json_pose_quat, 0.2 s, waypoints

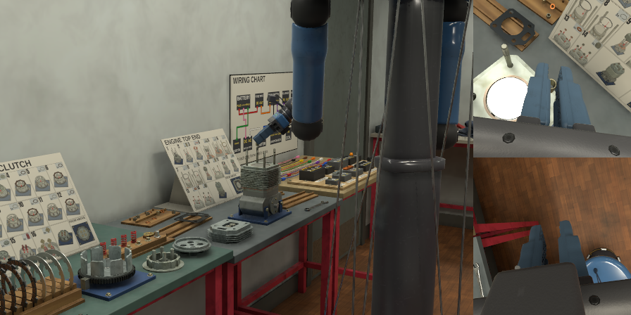R 364 -390 1099, 44 -26 -86, -74 -65 -18, 17. L 522 245 1054, 11 76 -64, 99 -15 0, 11. Base. Camera -1556 812 1349, 96 -23 -17, -23 -97 0
{"right": {"position": [0.364, -0.390, 1.099], "rotation": [0.024, 0.868, -0.419, 0.266], "gripper": 0.017}, "left": {"position": [0.522, 0.245, 1.054], "rotation": [0.276, -0.686, -0.592, -0.320], "gripper": 0.011}, "base": [0.000, 0.000, 0.000]}

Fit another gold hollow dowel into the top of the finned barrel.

{"right": {"position": [0.365, -0.389, 1.099]}, "left": {"position": [0.522, 0.244, 1.048], "gripper": 0.000}, "base": [0.000, 0.000, -0.001]}
